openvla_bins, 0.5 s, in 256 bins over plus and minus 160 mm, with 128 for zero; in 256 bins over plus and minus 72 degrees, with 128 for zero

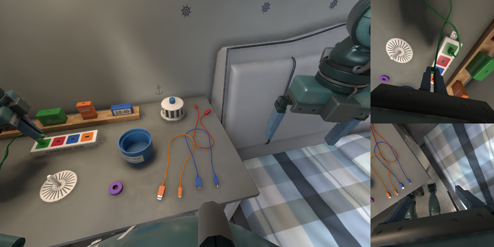R 237 24 341, 0 72 69, 99 9 -10, 110. L -452 30 500, 14 64 75, -37 -67 64, 8. Base. Camera 1250, 0 -72 -69

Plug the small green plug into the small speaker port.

128 128 128 128 128 128 255 122 58 170 110 98 176 0 128 128 128
